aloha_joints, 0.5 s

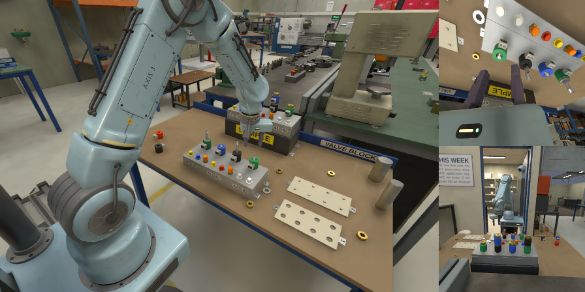R joints 2 32 -8 108 -6 47 -63, 542 -61 188, 0 0 -100, -61 79 0, 41. Torso joints 515. Base. Camera -3 -343 572, 67 50 -55, 60 -80 0
[0.030, 0.560, -0.133, 1.882, -0.100, 0.819, -1.098, 0.56, 0.515, 0.000, 0.000, 0.000]

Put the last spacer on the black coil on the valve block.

[0.283, 0.719, -0.021, 1.908, -0.115, 0.588, -1.441, 0.56, 0.516, 0.000, 0.000, 0.000]
